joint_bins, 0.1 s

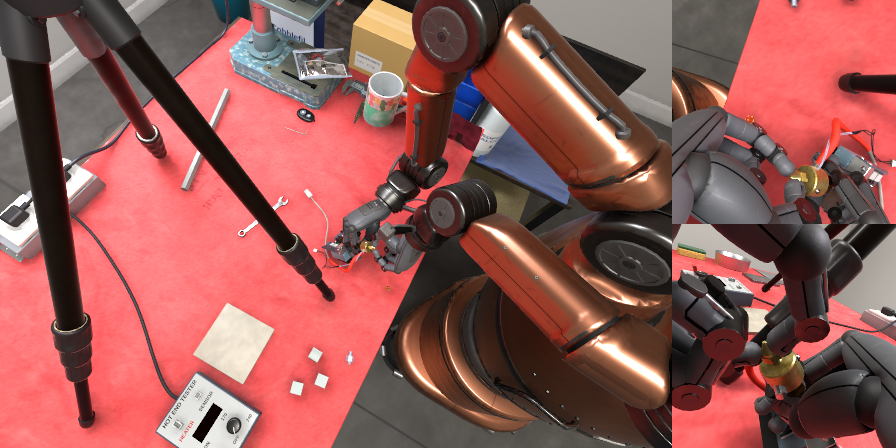R joints 106 46 0 126 -81 -69 26, 121 -477 815, 59 19 -79, 61 -74 28, 0, tips 13 45 100, 18 34 102, 4 30 98, -8 37 47. L joints -52 103 61 70 82 -69 13, 108 -451 860, -13 -73 -67, -43 -57 70, 1, tips 15 -28 91, 16 -46 92, 5 -38 53, -8 -36 47. Torso joints 136. Camera 358 -435 1466, -38 -15 -91, -49 87 6

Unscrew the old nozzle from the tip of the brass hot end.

128 128 128 128 128 128 128 0 128 128 128 128 128 128 128 128 128 128 128 128 132 133 138 117 145 127 136 0 128 128 128 128 128 128 128 128 128 128 128 128 128
